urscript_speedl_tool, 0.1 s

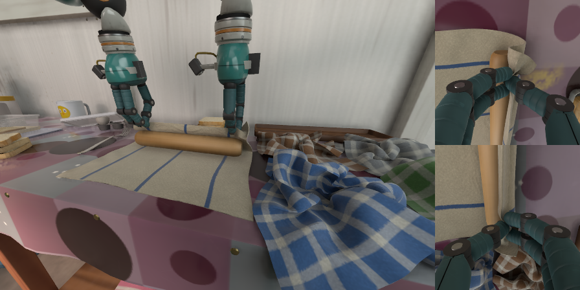R 33 70 310, 5 98 17, 25 -17 95, 0, tips 0 -5 145, 12 4 146, -12 5 146. L -191 71 370, 5 98 17, 27 -17 95, 0, tips 0 6 144, 12 -3 146, -12 -4 146. Base. Head 6 20. Camera 939, 0 35 94, 100 0 0

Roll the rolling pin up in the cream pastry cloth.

speedl(in_tool([-0.002, -0.046, -0.014, -0.16, 0.03, -0.01]), a=5) # right
rq_move(255) # right
set_thumb([0.000, 0.000, 0.000]) # right
set_index([0.000, 0.000, 0.000]) # right
set_middle([0.000, 0.000, 0.000]) # right
speedl(in_tool([0.003, -0.043, -0.013, -0.15, 0.00, -0.03]), a=5) # left
rq_move(255) # left
set_thumb([0.000, 0.000, 0.000]) # left
set_index([0.000, 0.000, 0.000]) # left
set_middle([0.000, 0.000, 0.000]) # left
set_base([0.000, 0.000, 0.00])
set_head([0.00, 0.00])
